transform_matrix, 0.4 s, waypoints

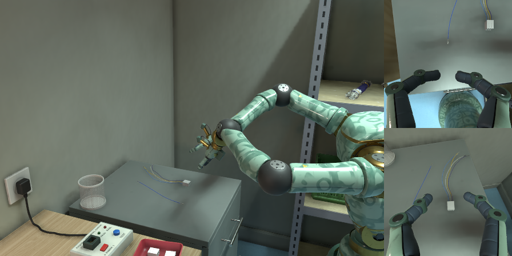R 611 -147 164, 79 -23 -58, -28 -96 0, 35, tips 0 -23 97, 0 23 96. L 555 9 167, 47 -17 -87, -33 -95 0, 14, tips 0 13 85, 0 -13 85. Camera 379 1049 689, 19 -92 -34, -98 -20 1
right matrix: 0.552 -0.281 0.785 0.611 -0.165 -0.960 -0.228 -0.147 0.818 -0.004 -0.576 0.164; gripper: 0.035; thumb: 0.000 -0.023 0.097; index: 0.000 0.023 0.096
left matrix: 0.821 -0.327 0.469 0.555 -0.282 -0.945 -0.165 0.009 0.497 0.004 -0.868 0.167; gripper: 0.014; thumb: 0.000 0.013 0.085; index: 0.000 -0.013 0.085

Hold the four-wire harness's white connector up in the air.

right matrix: 0.549 -0.280 0.788 0.611 -0.170 -0.960 -0.223 -0.147 0.818 -0.012 -0.575 0.095; thumb: 0.000 -0.024 0.096
left matrix: 0.821 -0.326 0.469 0.555 -0.282 -0.945 -0.165 0.009 0.497 0.003 -0.868 0.099; gripper: 0.015
